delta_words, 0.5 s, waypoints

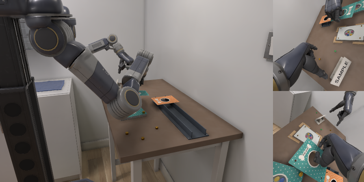R -11 358 955, 0 100 0, -29 0 96, 9, tips 18 30 106, 18 63 108, 6 44 68, -10 41 60, -21 40 55. L -67 315 1208, 0 100 0, -88 0 48, 72, tips 15 13 123, 16 -106 124, 6 -43 74, -10 -40 66, -21 -39 60. Base. Camera 416, 0 34 94, 100 1 0

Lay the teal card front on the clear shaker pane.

R left 71 down 9 away 80 tipaway 0 close 4t499501499i500497498m500500500r500500501l501500501 L right 0 open 1t500500500i500500500m500500500r500500500l500499500
